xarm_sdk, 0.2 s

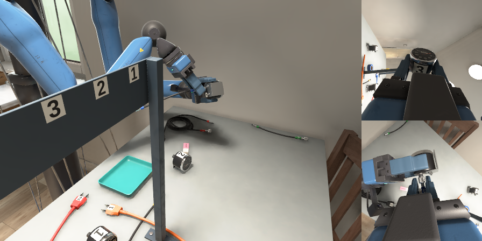R 514 64 274, 62 17 -77, 61 -73 32, 22. L 554 84 273, 62 -71 34, -22 25 94, 56. Base. Camera 702 -648 558, -29 83 -48, 94 34 2
right.set_servo_cartesian([514.4, 64.3, 274.2, 157.3, -33.5, 53.0])
right.set_gripper_position(198)
left.set_servo_cartesian([554.1, 84.1, 272.7, 70.3, -0.2, 41.0])
left.set_gripper_position(509)
base.move(0.0, 0.0, 0.0)

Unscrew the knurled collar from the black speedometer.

right.set_servo_cartesian([513.9, 63.7, 273.9, 186.4, -35.0, 36.4])
left.set_servo_cartesian([554.2, 83.8, 273.3, 70.3, -0.2, 40.9])
left.set_gripper_position(422)
base.move(0.0, -0.1, 0.0)
